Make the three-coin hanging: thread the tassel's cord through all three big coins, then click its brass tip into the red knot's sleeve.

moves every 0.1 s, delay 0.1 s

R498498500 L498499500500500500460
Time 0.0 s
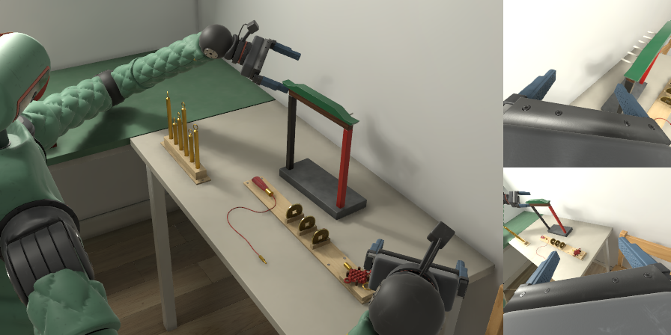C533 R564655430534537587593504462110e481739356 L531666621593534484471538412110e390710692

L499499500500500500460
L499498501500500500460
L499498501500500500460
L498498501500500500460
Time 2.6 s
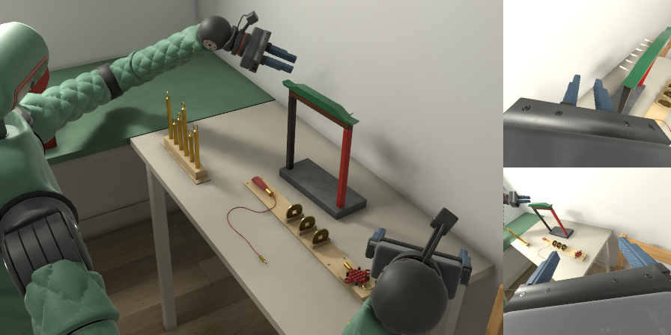C533 R564648429534537587593504462110e481732356 L530659622593534484471538412027e389704692

R499474500e501475499 L499474501e504479499
R498478500e500478500 L499478501e503481499
R498478500e500479500 L498479501e503482499
R498478501e500479500 L498479500e503482499
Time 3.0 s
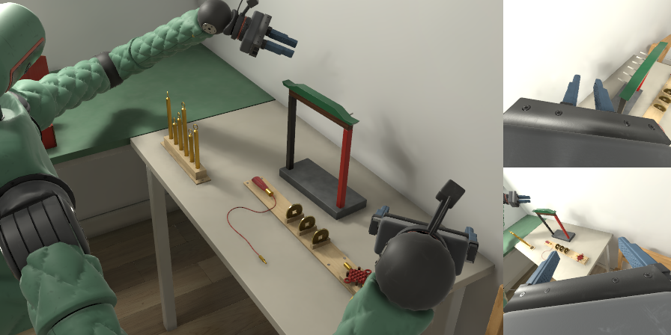C533 R564638430533537587593504462110e482722355 L530649622593534484471538412027e390694692

R498477501e501478500 L498478500e503481499
R499478500e500479500 L499478501e503481499
R499478500e500479500 L499479501e503482499
R498477500e501478500 L498478500e503481499
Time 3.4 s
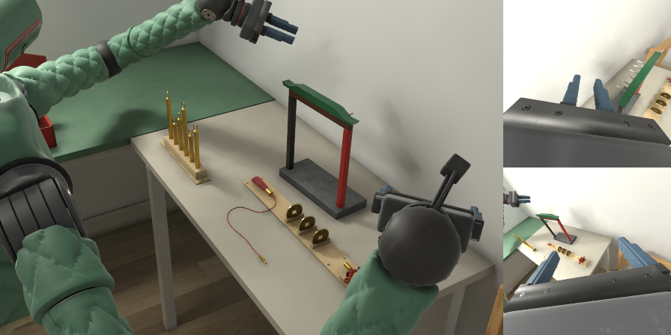C533 R564629430534537587593504462110e482713355 L530640622593534484471538412027e390685692

R498477501e501478500 L498478500e504481499
R498479501e500480500 L498479501e503482499
R498478500e500479500 L499478501e503481499
R498482500e499482501 L498482500e502483499
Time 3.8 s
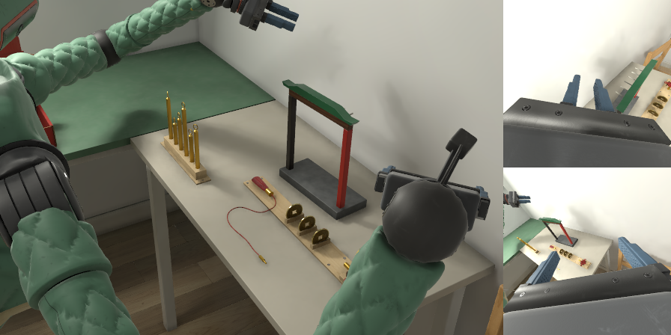C533 R564620430534537587593504462110e482704355 L530631622593534484471538412027e390676692

R498488501e499487502 L498488500e502488498
R498493501
hold
hold
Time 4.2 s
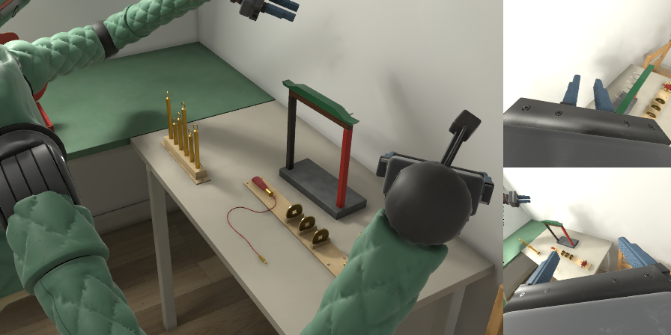C533 R564615430534537587593504462110e481699356 L530626622593534484471538412027e389670692

hold
hold
R496499504499500499460 L496497498500498501500
R495502509498499499460 L494497495501496502500
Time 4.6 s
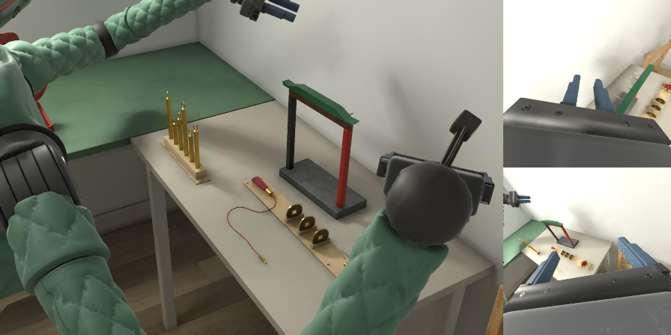C533 R564615430534537587593504462110e481699356 L530626622593534484471538412027e389670692

R492506516496498499460 L491497488503494504500
R489510522495497499460 L487497483504491506500
R487513528493497498466 L484495480505488508500
R485515532492497498500 L481494477506486509500
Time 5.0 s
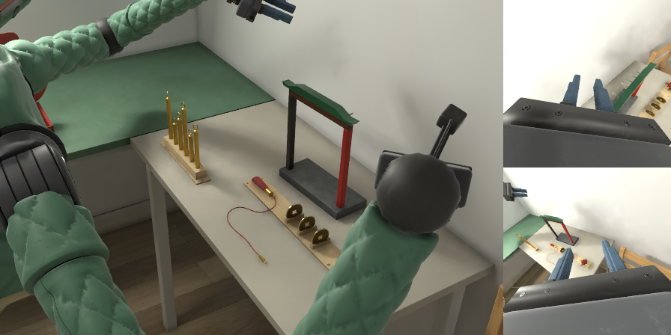C533 R561618436532541585594501465044e481699356 L527626617592540494477540411027e394667691

R484516533492496497500 L480495475506485509500
R484517534492496498500 L480496474506485510500
R485517533492496498500 L480496474506485510500
R484517533492496498500 L479497473506485510500e538459485
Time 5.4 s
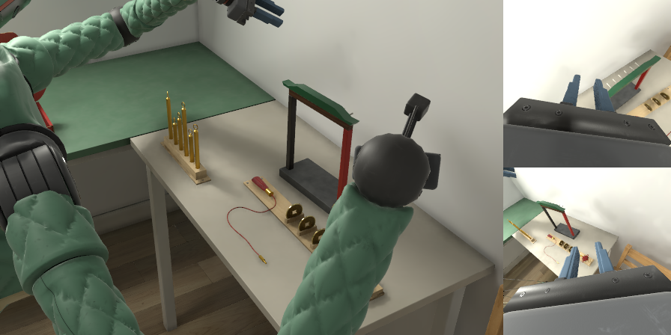C533 R556626450529550582595494470030e481696354 L519624607584551517490545411027e409656687

R483518533493495498500 L478498472506485510500e532445485
R484517531493495498500 L478498472506486510500e527436483
R484517530493496498500 L478499471506486510500e527437479
R484517529493496498500 L479501471505487510500e524436475
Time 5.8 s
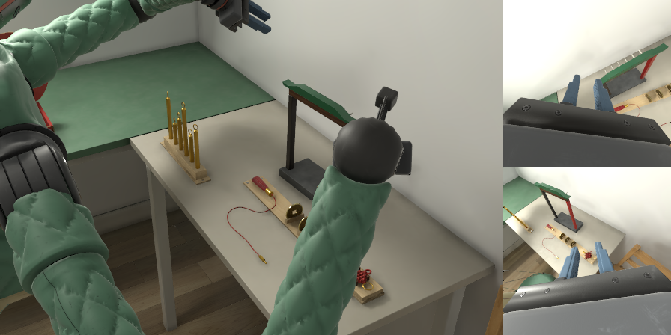C533 R550634464525559577597488477030e482691352 L511624594570559539502553415027e422633680

R486516526494496498500 L481502472505488509500e516430475
R488514523495497498500 L482503475504490508500e509428472
R488513521495497498500 L482504476504491508500e507433469
R487515524494496499500 L480508470504491509500e511432459
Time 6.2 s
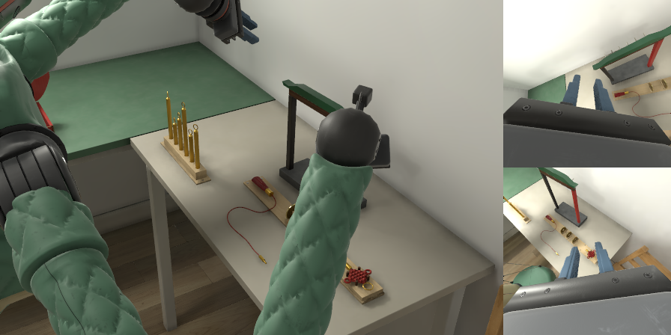C533 R545642475523565572597484484030e483683350 L503625583554563555510561421027e429604669

R485519528494495499500 L478514463505490511500e518435448
R485520526494495499500 L481520463505493511500e519446447
R486520524495495499500 L485525465503497511500e516454449
R486519524495495499500e517499512 L489530470501502509500e511462455
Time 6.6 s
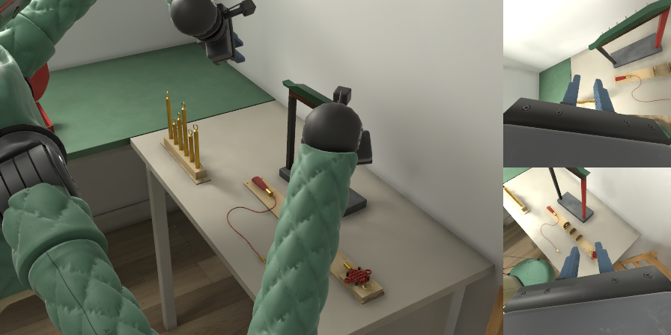C533 R540651487519571568598481492030e485669348 L495632568537564567510569428027e433575649

R484522526494495499500e524523525 L493538473499508508500e510470458
R483524528494494499500 L499544478497513508500e516494476
R484525527495494499500 L504543484496515506500e521518496
R484527526495493500500 L507542490495517504500e520530509
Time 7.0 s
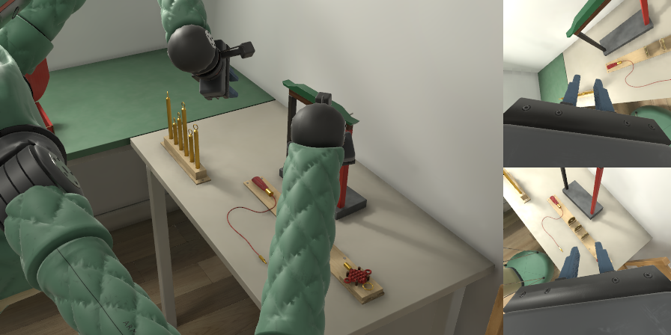C533 R534661497515576563598480501030e494673355 L492648556535569564494570428027e437563633

R483528523495493500500 L508538493494518503500e514532515
R483529521495493500500 L507535495494518502500
R483530518496493501500 L508533496494517502500
R483532516497492502500 L509532497494518501500
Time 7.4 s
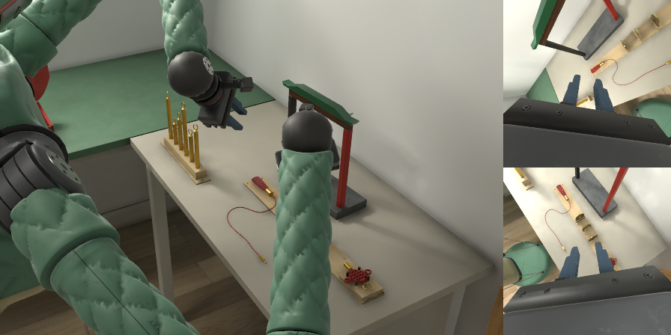C533 R528674508509581558597480512030e501684366 L496665553545575548472563428027e443574639

R484534514498491502500 L510531499494518501500e500533526
R484535511499491503500 L510530501493517501500e496532527
R485535507499491504500 L510529501493517500500e494534528
R486536502500491505500 L509529502493517500500e492535527
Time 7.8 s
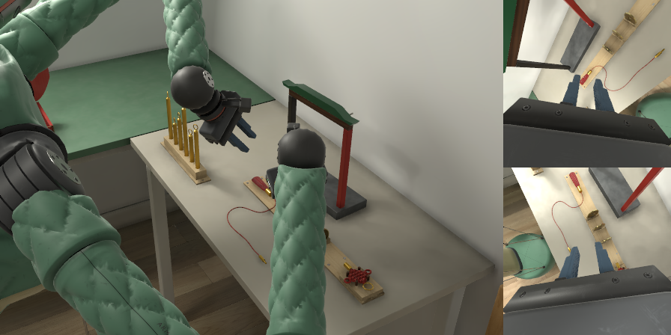C533 R522689514499583556595484525030e501692370 L501680552554580528452556432027e443587649

R486536498501491506500 L509528503493517500500
R487536494502491506500 L510527502493517500500
R489534490504491507500 L510526503493517500500
R491533487504491507500 L509525503493517499500e486530522
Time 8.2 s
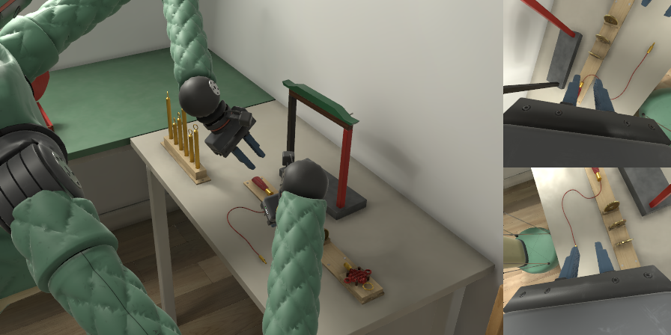C533 R516705514484581556592492538030e495697366 L506692553557582506436550441027e438601661

R492527486504493507500 L507522504494515499500
R493521487504494506500 L506518503495512500500
R496516489503496504500 L504513503496509500500
R497510492502497503500 L503508502497506500500
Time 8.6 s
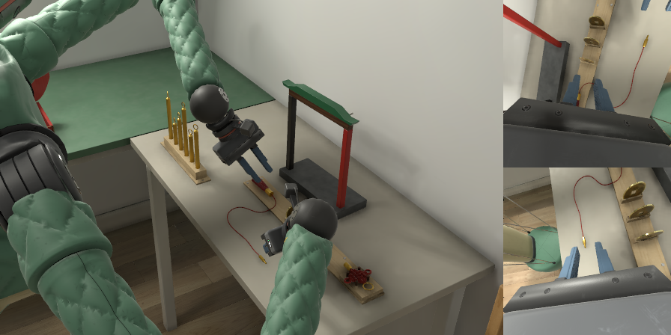C533 R513718508470575559588498548030e487696359 L510703554557581486424545453027e432612669

R498504495 L501503501
R498501498 L500500500499501500500
L499499500
hold
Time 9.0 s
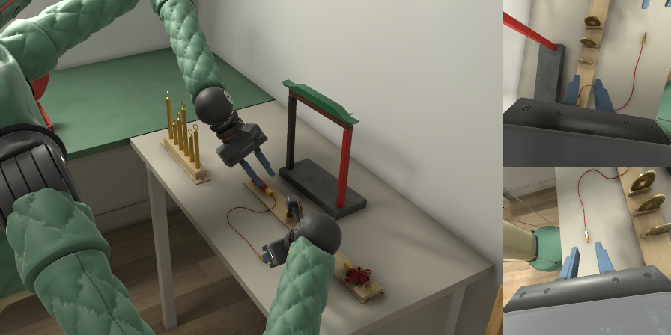C533 R512721506466573559586499550030e485696357 L511705554556581481421544456027e431615671

hold
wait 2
R498497500
hold
hold
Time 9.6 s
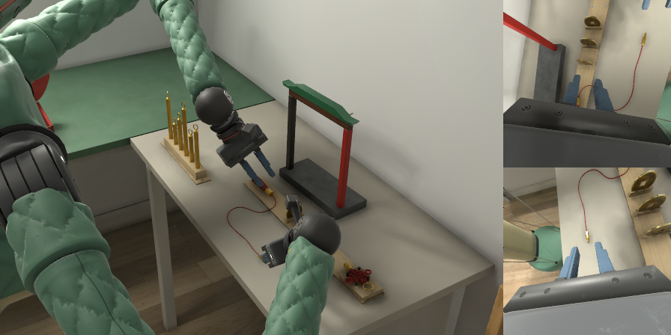C533 R512721506466573559586500550030e485696357 L511705554556581481421543456027e431615672

hold
R497502504500500500494
R495507507
R494512511
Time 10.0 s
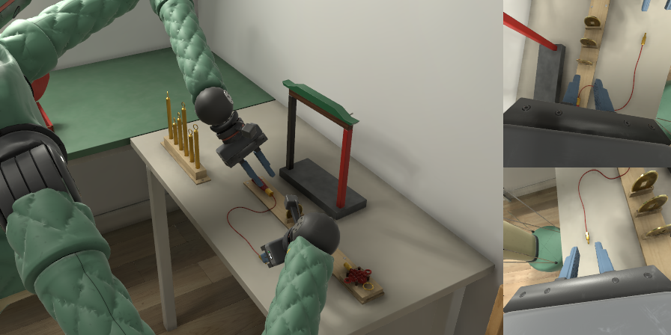C533 R512722507466573559586500550030e485696357 L511705554556581481421543456027e431615672

R492515512
R492513511500501500500
R493510509
R495508508
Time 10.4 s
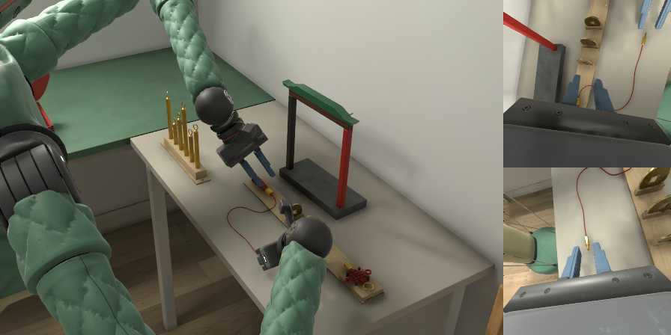C533 R509728511466573559587500550024e485703361 L511705555556581481421543456027e431615672

R496506507
R496504505
R497502503
hold
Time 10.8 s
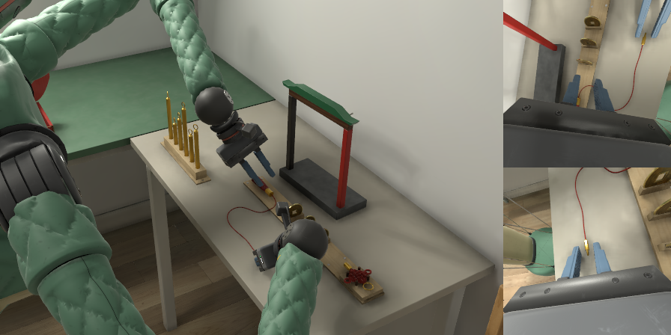C533 R508731514466573559587500550024e485706363 L511705554556581481421543456027e431615671

R498499501500500500476
hold
hold
hold
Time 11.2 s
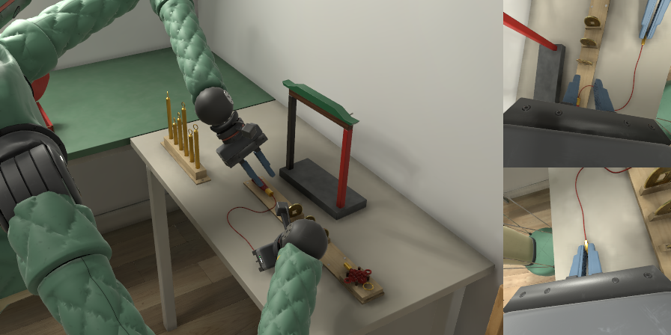C533 R508731514466573559587500550003e485707363 L511705554556581481421543456027e431615671

hold
hold
R500496503 L499500501501500500494
R501491507 L500501501503499500500
R503484514 L501503502505497500500
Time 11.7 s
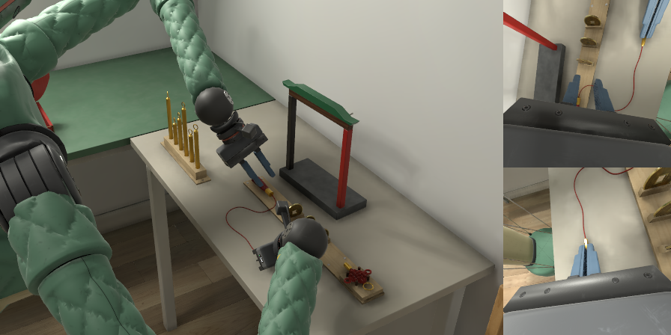C533 R508730515466573559587500550003e486707365 L511706555556581482422544456020e432614671

R505478521 L501505502507496500500
R507474529 L502507503509496500500
R509474534 L503508503510495500500e522496482
R510479539 L502509503510495500500e523494479
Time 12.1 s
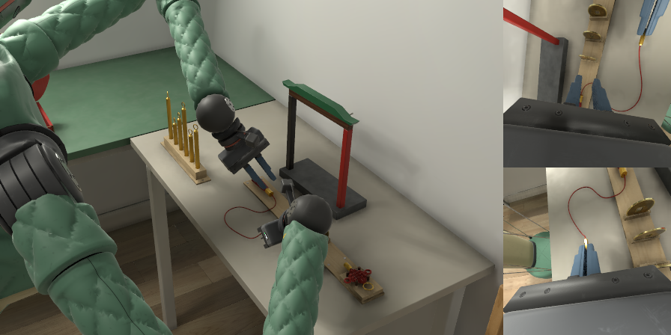C533 R511721524466573559587500550003e492712373 L512709556556582494424549457021e436613667

R511484542500501500500 L502509503511495500500
R510490543 L502508504511494500500
R510494541501501499500 L502508504510494500500
R508496534 L501506502508496500500
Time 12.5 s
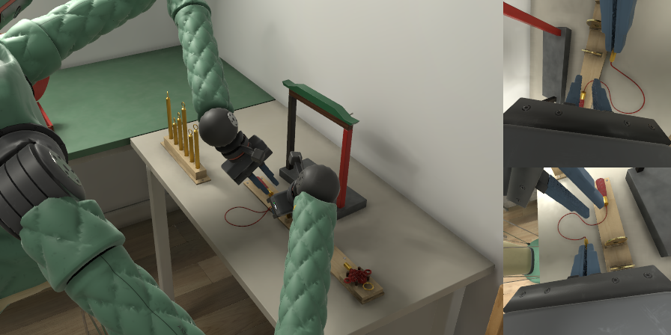C533 R517716542466573559587500549003e503719393 L514713557556582511427555459021e445610658

R506497525 L501504501506497500500
R503498515 L500501501504498500500
R501498507 L499500501502499500500
R499499503
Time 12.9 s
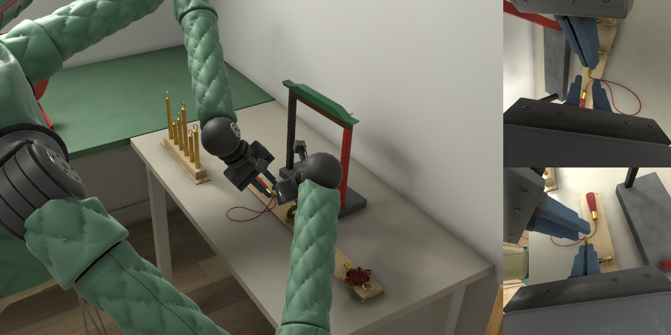C533 R519716552467573560587499549003e507722406 L515715558556581520429559461021e451610652

hold
hold
hold
L501501499
L503504498
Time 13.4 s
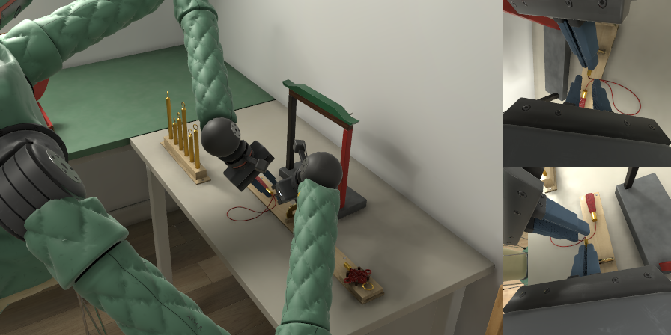C533 R519716552467573560587499549003e507722406 L515715558555581520429559461021e451610652

L504505498
L504504499
hold
hold
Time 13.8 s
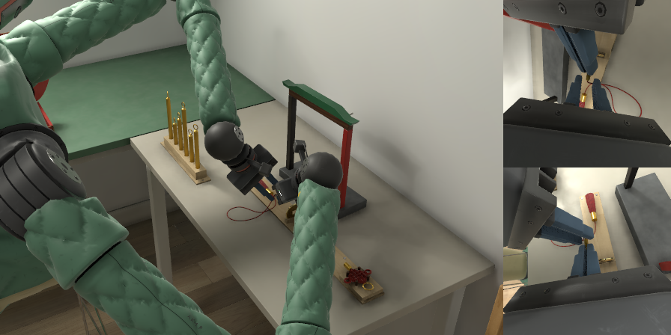C533 R519716552467573560587499549003e507722406 L517717557555581520429558461021e453612651

L499498500500499499480
hold
hold
L499499500
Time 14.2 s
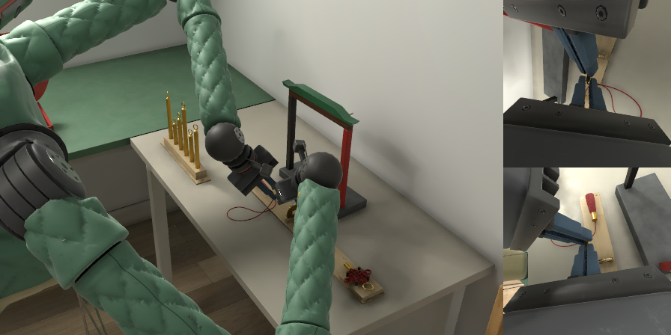C533 R519716552467573560587499549003e507722406 L517717557556580521430559460006e453612650

R499499500500500500517
hold
hold
hold
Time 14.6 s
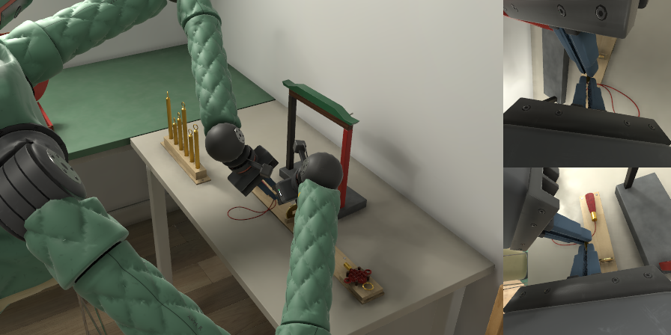C533 R519716552467573560587499549015e507722406 L517718557556580521430559460006e453612650

R499498500499500500500
R502497498498500500500 L500500500499501500500
R506496495497501499500 L502503500498501499500
R511496492497501498500 L504506501e502508501
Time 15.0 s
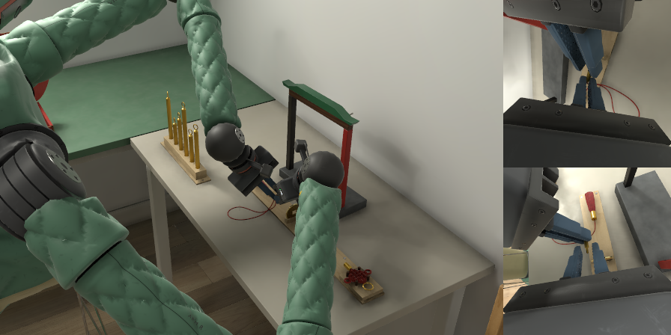C533 R520715551467574559587500548020e508722406 L518718557556581520429559460006e453612651

R514498491497500498500 L506507501499500499500e504509498
R514503490498500499500 L506507501e503509500
R512509491 L504507501e503510500
R510514494 L504507502e503508500
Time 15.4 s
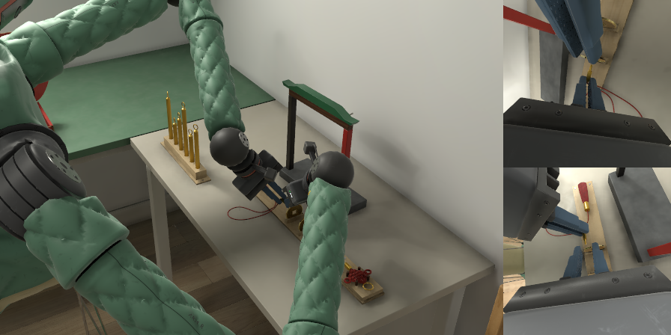C533 R527717546469576556588501548020e509719403 L521722557557580518430559459006e454616651

R507516497 L504507503501500500500
R503516501 L504506504502500501500
R500514504 L503505503
R498510505 L501503502501500501500
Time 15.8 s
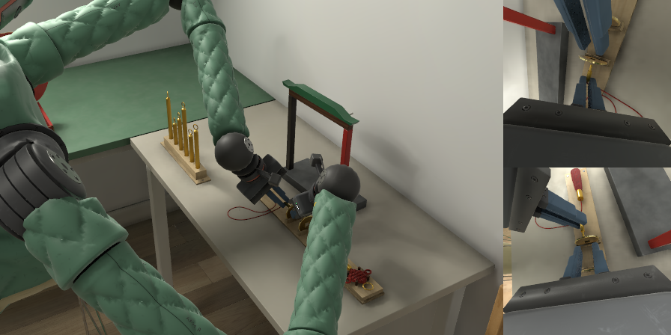C533 R529724546469576557588501548020e507720402 L523725558556580520429559461006e455617650

R497507504 L500501501
hold
hold
hold
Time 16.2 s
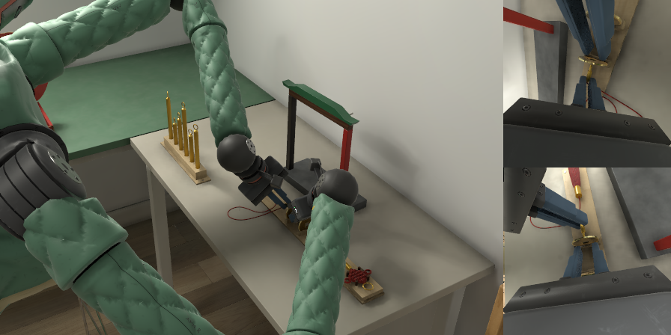C533 R529727547469576556588501548020e506721403 L523726558555581520429559461006e455617649

R499499501 L501500497501500500500
R498500502 L503500493502500501500
L504500490
R498499501 L504499490
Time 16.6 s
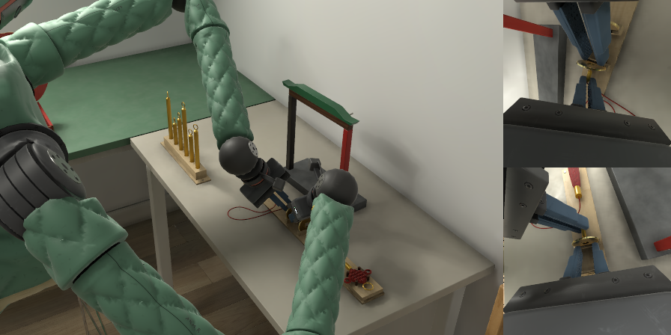C533 R529727548469576556588501548020e506722403 L525726556555581522428559462006e458617646

L504499492
L503498494
L501498496
hold
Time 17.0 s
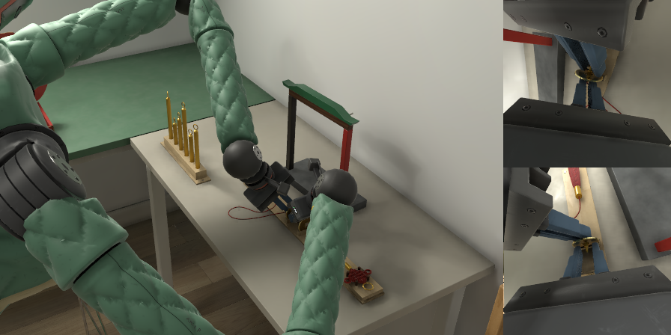C533 R529727548469576556588500548020e506722403 L527726553555581522428559462006e460618644

hold
R499499500500500500480
hold
hold
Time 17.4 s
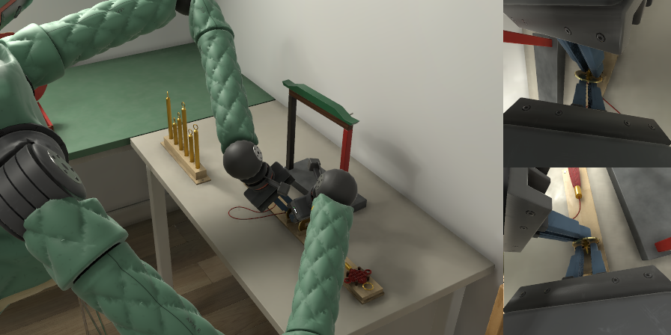C533 R529727548469576556588501548007e506722403 L527726553555581522428559462006e460618643

hold
L499499500500500500510
L499499500500500500507
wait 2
R499498500499500499500 L497499500
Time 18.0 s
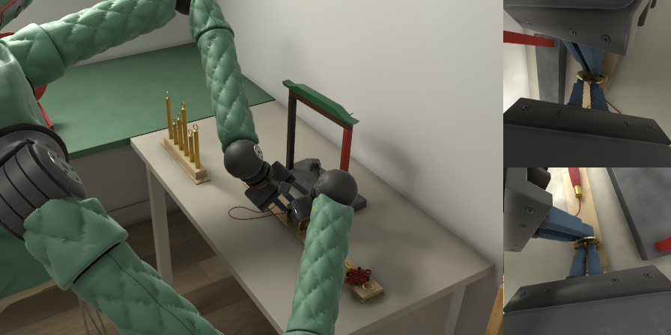C533 R529727548469576556588501548006e506722403 L527726553555581522429559462012e460618643

R500497499494500496500 L495497500496500498500e496504506
R502496497489500494500e513492513 L493493500492500496508
R502495495486500492500e516489516 L491488500489500494500
R502495493485500491500 L489485498487500492500
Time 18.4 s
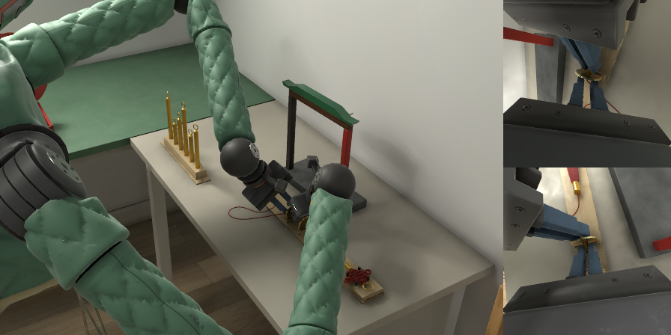C533 R529727547472582550588500548006e509719405 L525725553557580518430558459016e458618647

R501492492490500494500 L491486496490500494500
R499490491497500499500 L494488493494500497500
R496489490501500501500 L498491489
R493487490502500501500 L500494488500500499500
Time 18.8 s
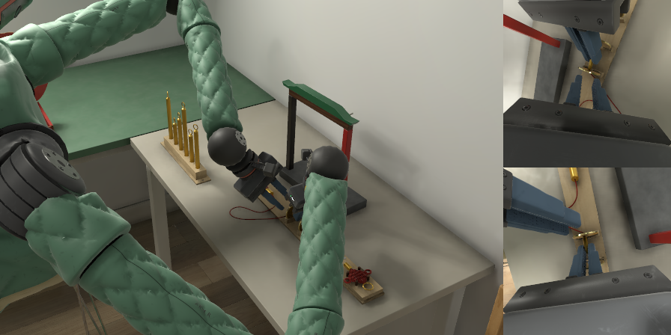C533 R530724544479590538588500547006e513715406 L522720551563577506435557450021e452622655

R492486492502500501500 L503496489
R493488495502499501500 L503498491e508501492
R494492497501499501500 L504500494e508501491
L504501495
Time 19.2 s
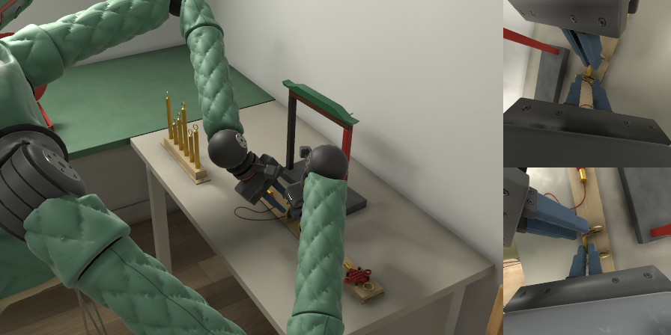C533 R528719540478589541588500548006e513713403 L523718546564577506435558450021e454622652

L502500497
hold
hold
L498498500500500500480
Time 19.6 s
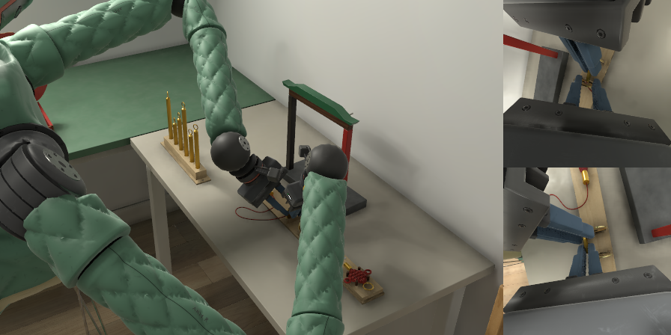C533 R527719540477588541588500548006e513713402 L525719545564577506435558450021e456622650

hold
L499499500
hold
L499499501
hold
